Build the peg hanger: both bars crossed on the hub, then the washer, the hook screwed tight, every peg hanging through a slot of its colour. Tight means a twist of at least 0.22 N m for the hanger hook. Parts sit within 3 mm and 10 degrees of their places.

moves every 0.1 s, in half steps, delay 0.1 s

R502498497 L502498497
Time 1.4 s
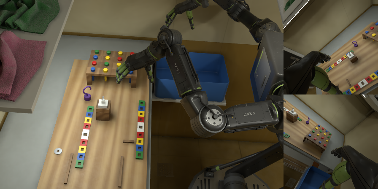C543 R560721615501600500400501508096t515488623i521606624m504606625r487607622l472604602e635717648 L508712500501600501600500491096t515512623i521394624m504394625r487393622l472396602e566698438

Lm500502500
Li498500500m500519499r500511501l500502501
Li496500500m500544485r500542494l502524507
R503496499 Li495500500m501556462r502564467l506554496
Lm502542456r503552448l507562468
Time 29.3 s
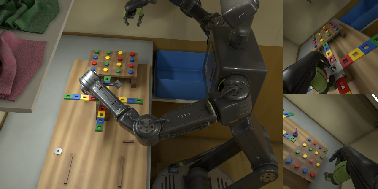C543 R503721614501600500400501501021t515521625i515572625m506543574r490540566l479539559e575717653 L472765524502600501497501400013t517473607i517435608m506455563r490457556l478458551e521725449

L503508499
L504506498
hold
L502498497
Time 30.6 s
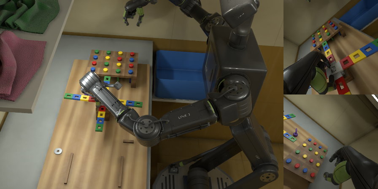C543 R503721614501600500400501501021t515521625i515572625m506543574r490540566l479539559e575717653 L472766524503600501497501400013t515473607i517434609m506455563r490457556l478458551e521725449

L503480499t499506500i499494499m500500501
L500468496502498501500t500509499i499488498m500501505r500501502l500501501
L493460484500488500500t501506499i499492499m500500506r500502506l501502505
L481464468500474500500m500500506r500502504l500502504
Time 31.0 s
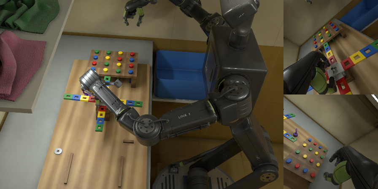C543 R503721614501600500400501501021t515521625i515572625m506543574r490540566l479539559e575717653 L472762524502600501499501400025t514481607i516425608m506456566r490457557l478459551e521723447

L465488445499456502500t501501500m500500506r500502507l501502504
L450516427499440502500t501500500i500501500m500501505l501501505
L444528417502432501500r500501505
L444530417501430503500
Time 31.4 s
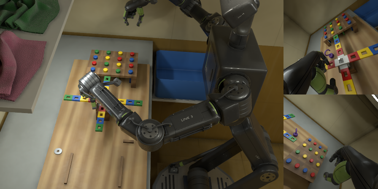C543 R503721614501600500400501501021t515521625i515572625m506543574r490540566l479539559e575717653 L463761511502600501535501406027t516483606i516424608m506456573r490460564l479461558e525723437

L443530419499430502500m500500501r500500501e520500461
L442530420499430502500
L443528419499430502500
L445530420499432502500
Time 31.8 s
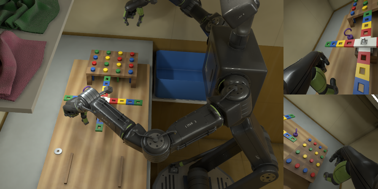C543 R503721614501600500400501501021t515521625i515572625m506543574r490540566l479539559e575717653 L452767496500600502573501431027t516482606i516424608m506457574r490460566l479461559e528723431

L443530419501430503500
L445532422499430502500
L458538441499434502500
L472544461499440502500
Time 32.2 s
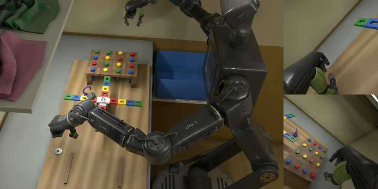C543 R503721614501600500400501501021t515521625i515572625m506543574r490540566l479539559e575717653 L438775476499600501598501483027t516482606i516424608m506456574r490460566l479461559e528726433

L485542478499450502500
L495532493499464502500
L500518500499482502500
hold
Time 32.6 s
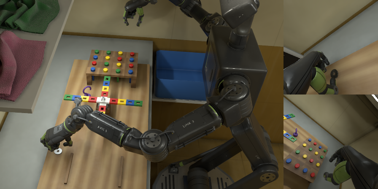C543 R503721614501600500400501501021t515521625i515572625m506543574r490540566l479539559e575717653 L435784473498600500599502515027t516482606i516424608m506456574r490460566l479461559e527729437

L503498499
hold
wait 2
L502500497
L502506497e496496502
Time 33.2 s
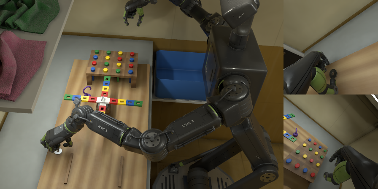C543 R503721614501600500400501501021t515521625i515572625m506543574r490540566l479539559e575717653 L435784473498600500599502515027t516482606i516424608m506456574r490460566l479461559e527729438

L503508495
L501508494500500500500
L503510495
L502510497
